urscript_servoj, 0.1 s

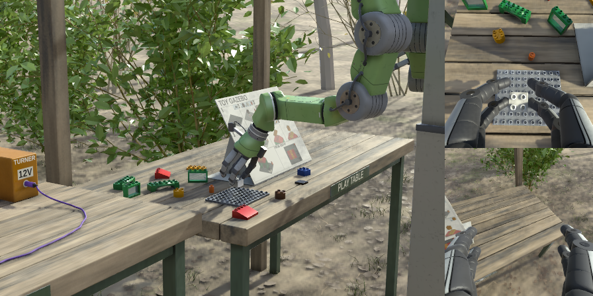R joints 78 -10 39 93 78 -105 75, 354 -618 339, 78 -26 -58, -31 -95 1, 126, tips 18 -74 147, 18 74 147, -18 74 147, -18 -74 147. L joints -9 -30 36 81 9 -68 127, 477 171 74, 51 7 -86, 12 -99 -1, 25, tips 18 20 147, 18 -20 147, -18 -23 148, -18 22 147. Torso joints 784. Base. Camera -768 1722 585, 62 -75 -21, -77 -64 0
servoj([1.3527, -0.1722, 0.6799, 1.6148, 1.3542, -1.8288, 1.3096]) # right
rq_move(0) # right
set_thumb([0.018, -0.074, 0.147]) # right
set_index([0.018, 0.074, 0.147]) # right
set_middle([-0.018, 0.074, 0.147]) # right
set_ring([-0.018, -0.074, 0.147]) # right
servoj([-0.1599, -0.5218, 0.6263, 1.4190, 0.1504, -1.1893, 2.2252]) # left
rq_move(205) # left
set_thumb([0.018, 0.020, 0.147]) # left
set_index([0.018, -0.020, 0.147]) # left
set_middle([-0.018, -0.023, 0.148]) # left
set_ring([-0.018, 0.022, 0.147]) # left
set_torso([0.784])
set_base([0.000, 0.000, 0.0000])

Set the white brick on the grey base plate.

servoj([-0.3519, -0.5333, 0.6248, 1.4117, 0.0549, -1.2108, 2.4579]) # left
set_index([0.018, -0.021, 0.147]) # left
set_middle([-0.018, -0.019, 0.146]) # left
set_ring([-0.018, 0.017, 0.147]) # left
